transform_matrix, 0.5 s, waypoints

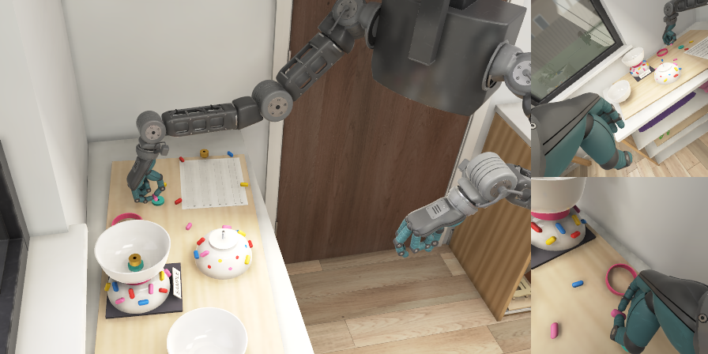R 602 -500 78, -30 29 -91, 84 -38 -39, 1, tips 17 34 106, 19 56 107, 7 44 69, -10 41 62. L 518 242 313, 0 0 -100, -77 64 0, 40, tips 15 -19 125, 23 -74 125, 6 -74 125, -10 -40 66. Base. Camera 1408 492 1183, -62 -46 -63, -62 78 4
right matrix: 0.457 0.839 -0.296 0.602 0.880 -0.377 0.289 -0.500 0.130 -0.393 -0.910 0.078; gripper: 0.001; thumb: 0.017 0.034 0.106; index: 0.019 0.056 0.107; middle: 0.007 0.044 0.069; ring: -0.010 0.041 0.062
left matrix: -0.643 -0.766 0.001 0.518 -0.766 0.643 0.001 0.242 -0.001 0.000 -1.000 0.313; gripper: 0.040; thumb: 0.015 -0.019 0.125; index: 0.023 -0.074 0.125; middle: 0.006 -0.074 0.125; ring: -0.010 -0.040 0.066
base: 0.000 0.000 0.000

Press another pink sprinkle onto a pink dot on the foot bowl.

right matrix: 0.567 0.733 -0.375 0.619 0.728 -0.234 0.644 -0.368 0.385 -0.638 -0.667 0.061; gripper: 0.000; thumb: 0.017 0.036 0.105; index: 0.019 0.055 0.107; middle: 0.007 0.044 0.068; ring: -0.010 0.042 0.061
left matrix: -0.643 -0.765 0.001 0.518 -0.765 0.643 0.000 0.242 -0.001 0.000 -1.000 0.313; thumb: 0.015 -0.019 0.124; middle: 0.006 -0.075 0.125
